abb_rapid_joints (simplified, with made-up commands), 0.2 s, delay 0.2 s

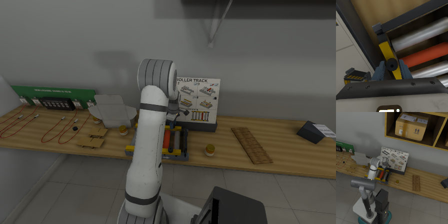R joints 82 31 105 0 44 -78, 128 -520 89, 0 0 -100, 7 100 0, 37. Torso joints 515. Base. Head -70 39. Camera -48 69 698, 26 -73 -63, -94 -34 0
MoveAbsJ [82.5,30.7,104.7,0.0,44.4,-78.3], v10, fine, tool0;
g_MoveTo 37.1;
Set_torso [514.7];
Set_base [0.0,0.0,0.0];
Set_head [-70.3,38.8];

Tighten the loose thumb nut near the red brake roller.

MoveAbsJ [82.6,30.7,104.6,0.1,44.6,-129.4], v10, fine, tool0;
Set_head [-70.1,38.8];
